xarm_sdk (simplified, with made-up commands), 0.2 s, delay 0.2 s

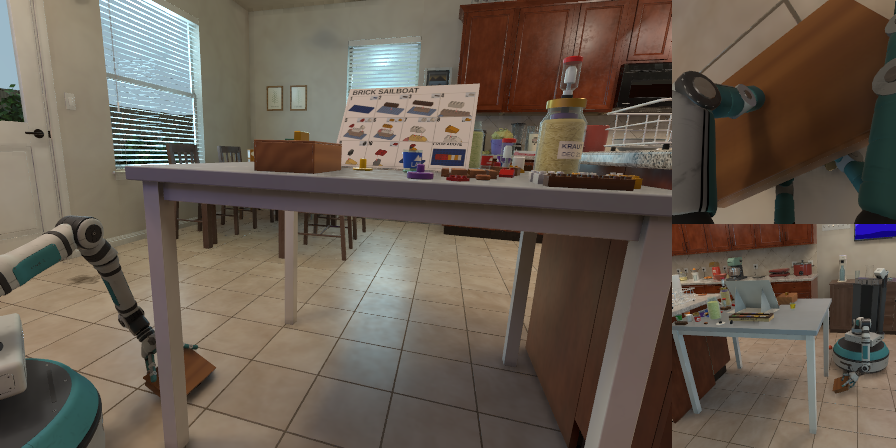R 553 156 73, 35 -61 -71, -35 62 -70, 65, tips 0 -38 145, 107 -35 134, 24 33 145, -24 35 145, -105 -34 136. Base. Camera 200 -1086 888, 67 71 -21, 73 -68 3
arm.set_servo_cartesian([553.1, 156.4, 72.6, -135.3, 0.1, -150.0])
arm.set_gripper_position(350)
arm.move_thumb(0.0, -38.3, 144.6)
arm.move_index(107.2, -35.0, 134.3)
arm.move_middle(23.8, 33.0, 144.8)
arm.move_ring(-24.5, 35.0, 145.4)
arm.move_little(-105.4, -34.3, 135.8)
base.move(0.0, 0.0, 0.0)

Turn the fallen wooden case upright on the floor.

arm.set_servo_cartesian([562.0, 141.9, 93.2, -144.5, -0.1, -149.9])
arm.set_gripper_position(384)
arm.move_thumb(0.0, -42.5, 146.3)
arm.move_index(110.5, -35.4, 131.7)
arm.move_middle(25.8, 36.1, 146.7)
arm.move_ring(-25.6, 35.5, 147.0)
arm.move_little(-109.9, -35.3, 131.8)
base.move(0.0, -0.1, 0.0)
